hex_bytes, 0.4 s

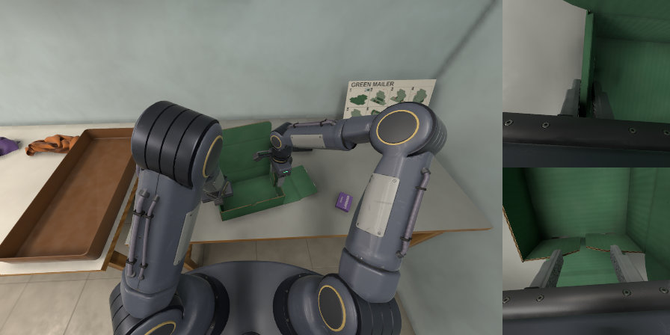R 103 634 447, 0 100 1, -29 -1 96, 64. L -130 677 376, -9 94 32, 96 0 28, 15. Base. Head 0 52. Camera 721, 0 79 61, 100 0 0

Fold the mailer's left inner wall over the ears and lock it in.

7F97FB7FF80080080069C7C87F586F7F08F47EDEF3800800800800800
